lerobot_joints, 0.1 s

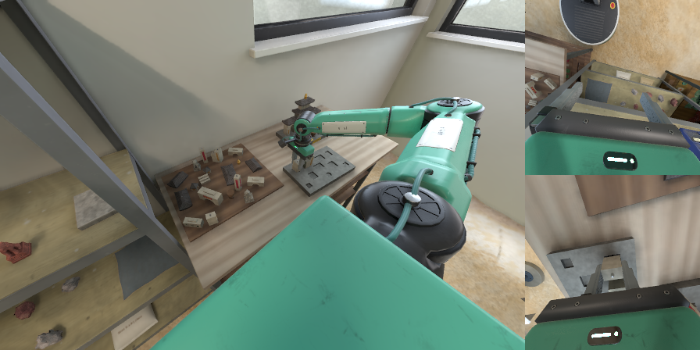R joints 79 89 -98 108 -96 72 -62, 438 -549 918, 0 0 -100, 99 -15 0, 33. L joints 128 70 -92 140 125 -101 73, 316 278 1222, 0 0 -100, 0 100 0, 110. Torso joints 691. Base. Head -41 48. Camera 113 -53 1480, 50 -44 -75, -66 -75 0
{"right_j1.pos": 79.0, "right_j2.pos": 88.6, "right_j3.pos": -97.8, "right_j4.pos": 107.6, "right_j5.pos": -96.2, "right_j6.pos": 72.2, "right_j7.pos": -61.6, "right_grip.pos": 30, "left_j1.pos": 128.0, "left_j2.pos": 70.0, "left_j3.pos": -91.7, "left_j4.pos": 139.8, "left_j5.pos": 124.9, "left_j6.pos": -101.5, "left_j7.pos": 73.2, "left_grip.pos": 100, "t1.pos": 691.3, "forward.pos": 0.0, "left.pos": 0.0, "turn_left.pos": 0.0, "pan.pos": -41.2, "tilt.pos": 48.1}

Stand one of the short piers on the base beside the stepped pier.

{"right_j1.pos": 78.5, "right_j2.pos": 88.3, "right_j3.pos": -98.1, "right_j4.pos": 107.3, "right_j5.pos": -96.4, "right_j6.pos": 71.5, "right_j7.pos": -61.5, "right_grip.pos": 0, "left_j1.pos": 128.0, "left_j2.pos": 70.0, "left_j3.pos": -91.7, "left_j4.pos": 139.8, "left_j5.pos": 124.9, "left_j6.pos": -101.5, "left_j7.pos": 73.2, "left_grip.pos": 100, "t1.pos": 691.4, "forward.pos": 0.0, "left.pos": 0.0, "turn_left.pos": 0.0, "pan.pos": -41.1, "tilt.pos": 48.1}
